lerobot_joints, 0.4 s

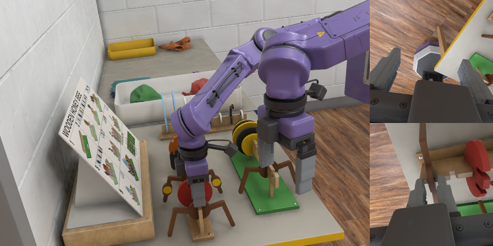R joints 96 1 51 37 -29 -87 72, 659 -97 111, 0 0 -100, -32 -95 0, 21. L joints 136 6 26 72 1 -84 48, 590 140 288, 0 0 -100, 0 -100 0, 94. Torso joints 714. Base. Camera 982 625 688, -36 -83 -42, -90 43 -10
{"right_j1.pos": 95.8, "right_j2.pos": 1.1, "right_j3.pos": 51.2, "right_j4.pos": 36.6, "right_j5.pos": -28.8, "right_j6.pos": -86.9, "right_j7.pos": 71.7, "right_grip.pos": 23, "left_j1.pos": 136.5, "left_j2.pos": 5.7, "left_j3.pos": 26.1, "left_j4.pos": 71.7, "left_j5.pos": 1.3, "left_j6.pos": -83.8, "left_j7.pos": 48.2, "left_grip.pos": 100, "t1.pos": 714.2, "forward.pos": 0.0, "left.pos": 0.0, "turn_left.pos": 0.0}

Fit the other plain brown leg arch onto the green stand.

{"right_j1.pos": 95.8, "right_j2.pos": 1.1, "right_j3.pos": 51.2, "right_j4.pos": 36.6, "right_j5.pos": -28.8, "right_j6.pos": -86.9, "right_j7.pos": 71.7, "right_grip.pos": 0, "left_j1.pos": 136.5, "left_j2.pos": 5.7, "left_j3.pos": 26.1, "left_j4.pos": 71.7, "left_j5.pos": 1.3, "left_j6.pos": -83.8, "left_j7.pos": 48.2, "left_grip.pos": 100, "t1.pos": 714.2, "forward.pos": 0.1, "left.pos": 0.0, "turn_left.pos": 0.0}
